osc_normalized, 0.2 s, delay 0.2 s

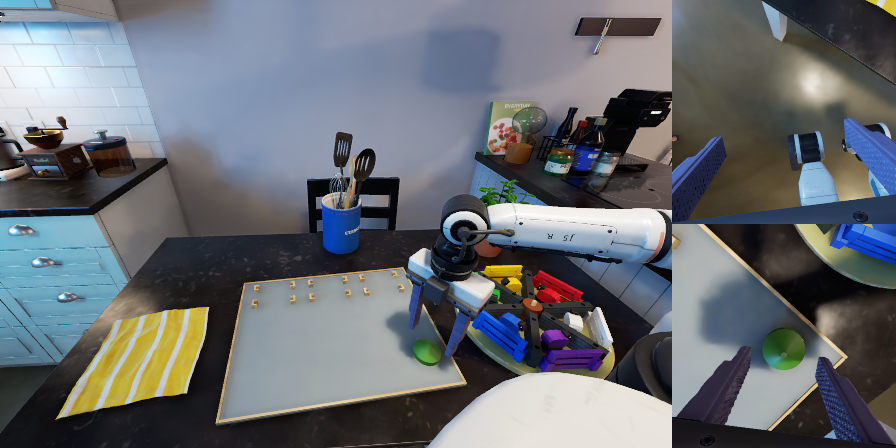R 268 -431 67, 0 0 -100, -100 0 0, 70. L 396 194 200, 0 0 -100, 0 -100 0, 128. Base. Head -42 31. Camera 137 -60 526, 64 -57 -51, -67 -74 0

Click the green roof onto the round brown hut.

[-0.002, 0.004, -0.101, 0.000, 0.000, 0.000, -0.09, 0.000, 0.000, 0.000, 0.000, 0.000, 0.000, -1.00, 0.000, 0.000, 0.000, 0.000, 0.000]
